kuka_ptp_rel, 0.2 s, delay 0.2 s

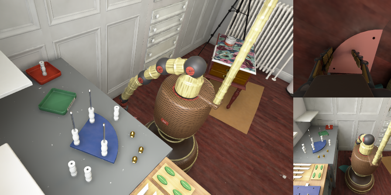R joints 87 118 14 26 1 21 64, 62 -522 32, 0 0 -100, -48 88 0, 70. Torso joints 38. Base. Camera 994 368 1628, -59 -41 -70, -67 73 14

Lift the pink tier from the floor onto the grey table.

PTP_REL {A1 0.08, A2 -3.24, A3 2.24, A4 2.44, A5 0.05, A6 -1.45, A7 -0.13}
